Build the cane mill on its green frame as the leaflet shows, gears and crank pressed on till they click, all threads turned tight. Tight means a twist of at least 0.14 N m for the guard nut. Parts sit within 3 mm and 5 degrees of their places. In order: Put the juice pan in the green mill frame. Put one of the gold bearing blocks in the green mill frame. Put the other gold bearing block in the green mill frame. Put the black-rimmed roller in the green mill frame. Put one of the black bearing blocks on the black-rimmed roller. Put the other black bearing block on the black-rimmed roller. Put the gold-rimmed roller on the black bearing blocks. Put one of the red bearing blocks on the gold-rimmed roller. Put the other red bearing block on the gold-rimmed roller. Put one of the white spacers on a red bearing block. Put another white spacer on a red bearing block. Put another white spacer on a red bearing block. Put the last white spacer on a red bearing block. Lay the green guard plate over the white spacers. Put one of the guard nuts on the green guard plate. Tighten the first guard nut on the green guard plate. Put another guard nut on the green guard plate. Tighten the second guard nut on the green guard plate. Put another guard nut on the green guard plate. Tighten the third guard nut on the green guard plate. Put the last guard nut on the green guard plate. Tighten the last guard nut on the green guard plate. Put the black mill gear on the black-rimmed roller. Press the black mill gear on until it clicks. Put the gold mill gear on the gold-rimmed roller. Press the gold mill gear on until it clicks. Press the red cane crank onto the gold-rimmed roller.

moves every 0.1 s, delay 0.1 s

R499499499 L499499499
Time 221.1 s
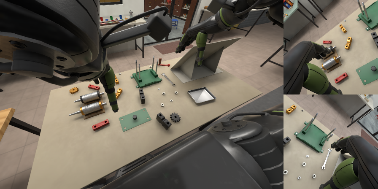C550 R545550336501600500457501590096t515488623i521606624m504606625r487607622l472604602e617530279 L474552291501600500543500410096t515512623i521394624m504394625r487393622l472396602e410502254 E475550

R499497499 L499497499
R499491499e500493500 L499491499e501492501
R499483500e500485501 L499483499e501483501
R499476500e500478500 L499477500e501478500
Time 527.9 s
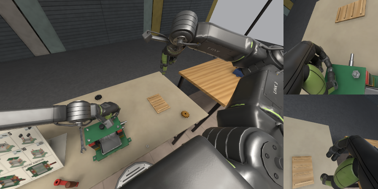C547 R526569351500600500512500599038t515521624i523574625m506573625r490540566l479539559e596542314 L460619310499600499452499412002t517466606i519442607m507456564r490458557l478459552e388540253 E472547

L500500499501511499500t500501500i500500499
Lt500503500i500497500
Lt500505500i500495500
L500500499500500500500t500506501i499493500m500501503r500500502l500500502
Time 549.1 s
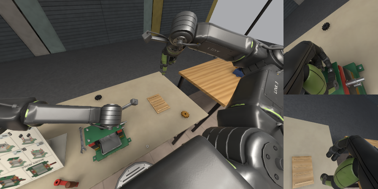C547 R526569351500600500512500599038t515521624i523574625m506573625r490540566l479539559e596541314 L459620309500600500561500421002t518467606i518443608m506456572r490460564l479461557e404550269 E472547

Lm500500497r500500497l500500498
Li506525480m500500497r500500497l500500498
Lm500500497r500500497l500500498
hold
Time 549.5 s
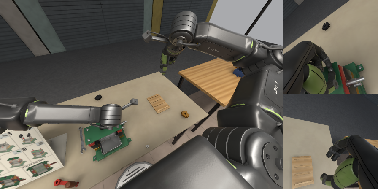C547 R526569351500600500512500599038t515521624i523574625m506573625r490540566l479539559e596541314 L459620309500600500561500421001t518466606i518442609m506456568r490460560l479460554e404550270 E472547

L500501499500501500500i506526479m500500497r500499498l500499498
L500501499500509500500
L500501499500518500500
L500501499500525500500m500499498r499499499l500499499
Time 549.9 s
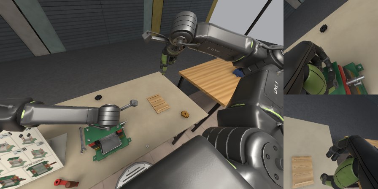C547 R526569351500600500512500599038t515521624i523574625m506573625r490540566l479539559e596541314 L459620310500600500554500416001t518466606i519442609m506456564r491459558l479459552e403550269 E472547

L500501500500530499500
L500501499500532499500
L500501499500532500500r500499499
L500501499500533500500
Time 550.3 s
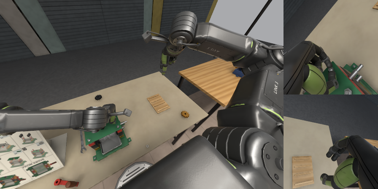C547 R526569351500600500512500599038t515521624i523574625m506573625r490540566l479539559e596541314 L459620310500600500512500401001t519466606i519442609m506455563r490459557l478459551e395547262 E472547

L500501499500533500500
L500501499501533500500e491488487
L500501498500533500500
L500501498500533500500
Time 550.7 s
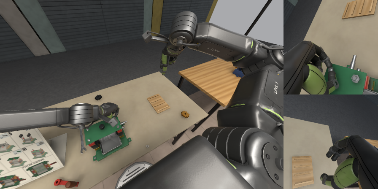C547 R526569351500600500512500599038t515521624i523574625m506573625r490540566l479539559e596541314 L460620310500600500464500407001t519466606i519442609m506455563r490458556l478459551e389543255 E472547

L501502498500531499500e509474501
L500501498500525499500
L500501498501517500500
L500501498501509500500
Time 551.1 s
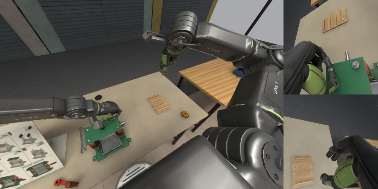C547 R526569351500600500512500599038t515521624i523574625m506573625r490540566l479539559e596541314 L460619310500600499430500429001t519466606i518442609m506455563r490458556l478459551e391532254 E472547

L499501498500504500500t501480488i505522484r500499499
Lt500492496i502510495r500499500
Lt500501500i500499500r500501500
Lt500503500i500497500r500501500
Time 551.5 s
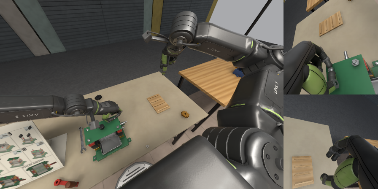C547 R526569351500600500512500599038t515521624i523574625m506573625r490540566l479539559e596541314 L460619311500600500426500433001t519466606i519442609m506455563r490457556l478459551e391532254 E472547

Lt500505500i499495500
Lt499509500i498490499m500501505r500502502l501502502
Lt499504500i498490499m500500506r500501506l500502505
L500500499t499501500m500500506r500501506l500502505
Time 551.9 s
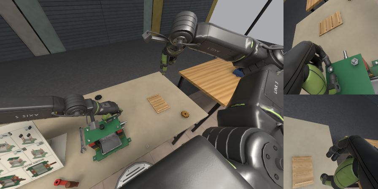C547 R526569351500600500512500599038t515521624i523574625m506573625r490540566l479539559e596541314 L460620310500600499426500433012t519473606i518436607m506456566r490459558l479460552e391532254 E472547

Li499496500m500500506l500500503
Lt499496499i500504499m500501505r500500504l501500504
Lt500488496i502513496m500500501r500500501l501500501
Lt502481491i504519491m500500497r500499498l500499498
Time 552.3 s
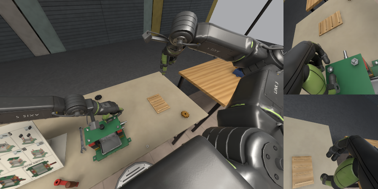C547 R526569351500600500512500599038t515521624i523574625m506573625r490540566l479539559e596541314 L460620310500600499426500433010t517471606i517433607m506457573r490460564l479461558e391533254 E472547

Lt502483492i503517492r500500497l501500497
L501499499501499500500t499508503i498493504m500500502r500500502l500500502
L501499498500492500500t500509503i498492504m500500502r500500504l500500502e502497501
L500499498500485500500t500510503i498490504m500500502l500500502e495508498
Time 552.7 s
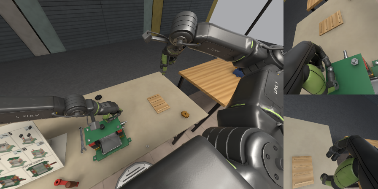C547 R526569351500600500512500599038t515521624i523574625m506573625r490540566l479539559e596541314 L460620310500600500427500431005t517467605i518438606m506457571r490460563l479461557e392532254 E472547

L500498499500481500500t500504501i499495502m500500502r500500502l500500502e489521496
L499498499500479500500t500500499e487529496
L498498499501478500500t500498499m500500502
L498499499501469500500i500501500
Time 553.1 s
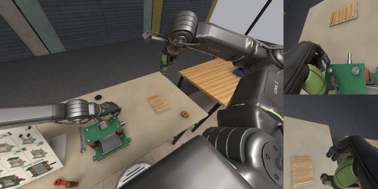C547 R526569351500600500512500599038t515521624i523574625m506573625r490540566l479539559e596541314 L460619310500600499450499413014t518474606i517432609m506457574r490460566l478461560e388539253 E472547

L500499498500458500500i500502499
L501499498500451500500
L500499499500450501500t500498500i501504499
L500499498500466501500t500496499i501505498m500500499r500500499l501500499
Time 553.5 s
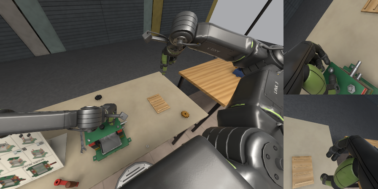C547 R526569351500600500512500599038t515521624i523574625m506573625r490540566l479539559e596541314 L460619310501600500512500401012t517472606i517433608m506457574r490460566l478461560e391548259 E472547

L500500498500487501500t500499500i500502500m500499500r499500500l501500500
Lt500495498i501506498m500500499r500500499l500500499
Lt500500501i500500501m500500501r500500501l500500501
L499500498t501495498i501506498m500500499r500500499l500500499
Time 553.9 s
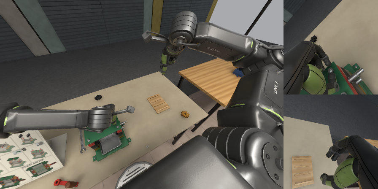C547 R526569351500600500512500599038t515521624i523574625m506573625r490540566l479539559e596541314 L459620310500600500532500405005t518468605i518439607m506456574r490460566l479461559e397550264 E472547

Lt500499501i500502501m500500501r500500501l500500501
L500500499t500497501i500504501
Lt500503501i500503501
Li500504500
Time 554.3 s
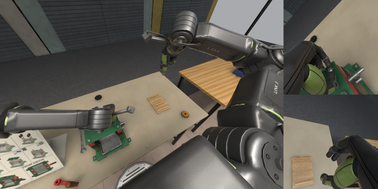C547 R526569351500600500512500599038t515521624i523574625m506573625r490540566l479539559e596541314 L459620310500600500532500405002t518467606i518442608m506457574r490460567l478461560e397550264 E472547

Lt501493496i501506496m500500499r500500498l500500499
Lt502481491i503514490m500500497r500500497l501500497
L500500498t503474484i505521483r500500497
Lm500500497r500500497l501499497
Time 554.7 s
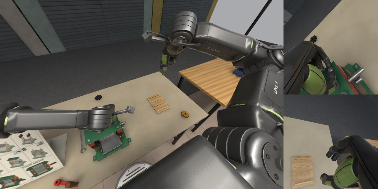C547 R526569351500600500512500599038t515521624i523574625m506573625r490540566l479539559e596541314 L459620310500600500532500405002t518466606i519443608m506457572r490460564l479461558e397550264 E472547

Lt503474483i505524481m500500497r500500497
Lm500500497r500500497l500500498
Lm500500497r500500497l500500498
hold
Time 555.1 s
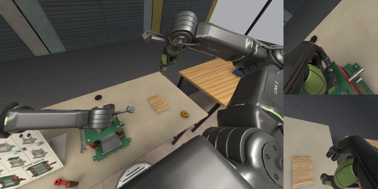C547 R526569351500600500512500599038t515521624i523574625m506573625r490540566l479539559e596541314 L459620310500600500532500405001t518466606i519442608m506457569r490460561l479460555e397550264 E472547

L500501499500508500500m500500497r500499497l500499498
L500501499500517500500
L500501500500524499500m500500497r500499498l500499498
L500501500500528499500
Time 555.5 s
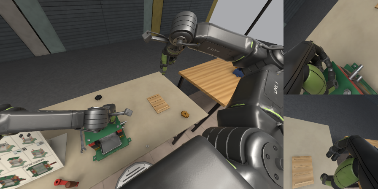C547 R526569351500600500512500599038t515521624i523574625m506573625r490540566l479539559e596541314 L459620310500600500516500401001t518466606i519442608m506456566r490459558l479459553e395549262 E472547

L500501499500529500500m500499498r499499498l500499498e485491484
L500501500500529500500
L501501500500524500500
L500501499501517500500
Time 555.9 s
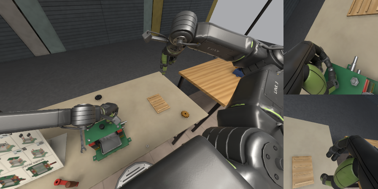C547 R526569351500600500512500599038t515521624i523574625m506573625r490540566l479539559e596541314 L459619310500600499475499403001t519466606i519442608m506456563r490458556l478458551e389545256 E472547

L500501499501510500500
L500501499500505500500t501478486i505522484r500499500
Lt500490495i502510494
Lt500501500i500499500r500501500
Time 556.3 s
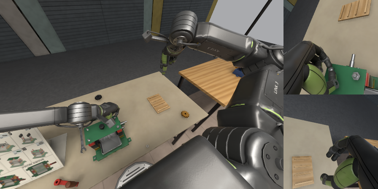C547 R526569351500600500512500599038t515521624i523574625m506573625r490540566l479539559e596541314 L459619310500600500463500407001t519466606i518442608m506455563r490458556l478458551e388544254 E472547

Lt500503500i500497500r500501500
Lt500505501i499495500
Lt499508502i499491500m500501504r500501502l500501503
Lt499505500i499491500m500500506r500501506
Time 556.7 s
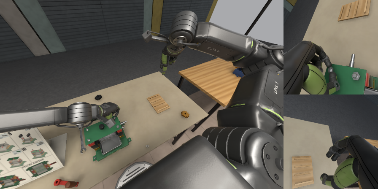C547 R526569351500600500512500599038t515521624i523574625m506573625r490540566l479539559e596541314 L459620310500600500462500407007t519469607i518439607m506456563r490459556l478458551e387544253 E472547

Lt498504500i499492500m500500506r500501505l501502506
Lm500500506l500501503
Lt498501500i499499501m500501506r500500505l501501505
Lt500494498i501506498m500500503r500500504l501501503
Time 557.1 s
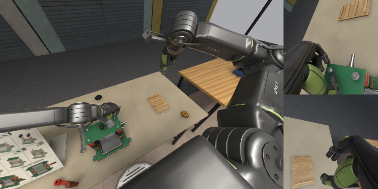C547 R526569351500600500512500599038t515521624i523574625m506573625r490540566l479539559e596541314 L459620310500600500462500407015t518474606i517431607m506456571r490460562l478460556e387544253 E472547

Lt501484494i502515494m500500498r500499500l501500500
Lt503477489i504521489r500500497l500500497
L500499499500499500500t500505502i499496503m500500502r500500502l500500501
L500498499500482500500t500507502i498493504r500500502l500500502
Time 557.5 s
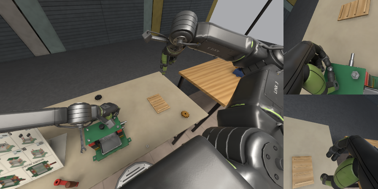C547 R526569351500600500512500599038t515521624i523574625m506573625r490540566l479539559e596541314 L459620310500600500463500407002t518466604i520440604m506457571r490460563l479461557e387544254 E472547

L501497498500461500500t499509503i497491505r500500502
L501497498501450500500t500504501i499496501r500500501l500500501e524510527
L500498498501446500500i499498501
L500499498500446501500t500499500
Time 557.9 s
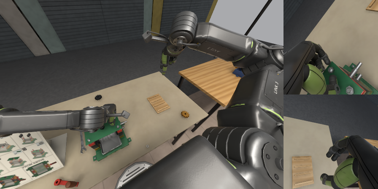C547 R526569351500600500512500599038t515521624i523574625m506573625r490540566l479539559e596542314 L459620310501600500520500402014t517474607i517433608m506456575r490460566l478461559e393548260 E472547

L500500498500448501500t500496500i500503500
L500499498500465501500t500495498i501506497m500500499r500500499l501500499
L500499498500486501500t500499500i501503499r500500501l501500500
L499499498500497500500t500494498i501507497m500500499r500500499l500500499
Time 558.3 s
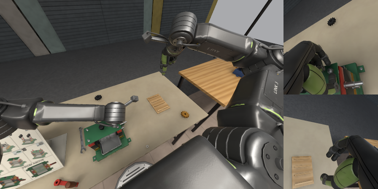C547 R526569351500600500512500599038t515521624i523574625m506573625r490540566l479539559e596541313 L459620309500600500573500432008t518470606i518436607m507456574r490460566l479461559e406553271 E472547

Lt502485494i503514493m500500497r500500497l500500498
Lt500501500i500501500m500500501r500499500l500500501
Lt500504501i499495503r500500501l500500501
L500501499i498494503r500500502
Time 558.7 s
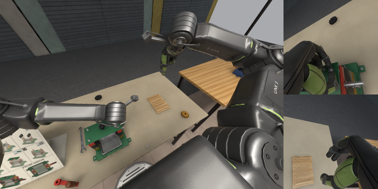C547 R526569351500600500512500599038t515521624i523574625m506573625r490540566l479539559e596541314 L459620309500600500573500432003t518467605i519441606m507457573r490460565l479461559e407553272 E472547

Lt500499501i500501502
L500501498t499496500i500505500
Lt500495500
Lt500499500i500505500
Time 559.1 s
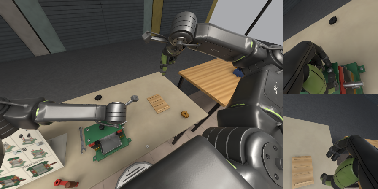C547 R526569351500600500512500599038t515521624i523574625m506573625r490540566l479539559e596541314 L459620309500600500573500432003t517467606i518441608m507457575r490460566l478461559e407554271 E472547

L499500499t500502500i500505500
Lt501494496i502507496m500500499r500500499
Lt502482490i503514490m500500497r500500497l501500497
Lt503474483i505521483
